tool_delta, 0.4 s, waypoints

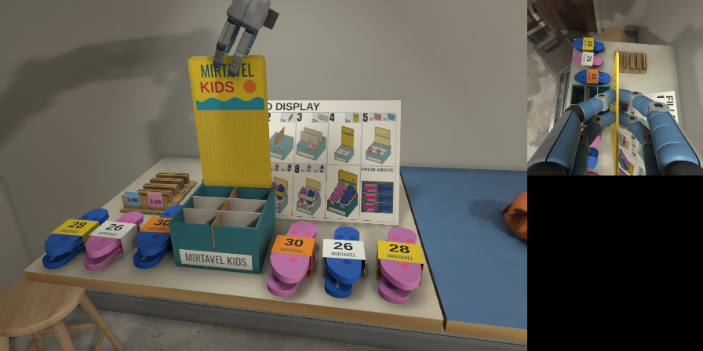R -79 96 779, -47 87 15, 16 -8 98, 0, tips 19 -4 146, 18 9 146, -18 6 146, -18 -6 146. Base. Camera 475, -2 41 91, 100 4 0

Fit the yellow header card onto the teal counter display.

R484496525499501501500t500528481i500460471m500462471r500540469 B500500500
